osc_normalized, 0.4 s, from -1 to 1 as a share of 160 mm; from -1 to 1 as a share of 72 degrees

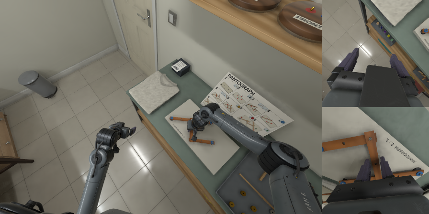R 476 -143 52, 0 0 -100, -12 99 0, 30. L 368 261 163, 47 2 -88, 1 -100 -2, 94. Base. Camera 220 14 866, 42 10 -90, 23 -97 0

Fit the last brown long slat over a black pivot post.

[-0.003, -0.039, 0.469, 0.001, -0.001, 0.079, 0.36, 0.000, 0.000, 0.000, 0.000, 0.000, 0.000, -1.00, 0.000, 0.000, 0.000]
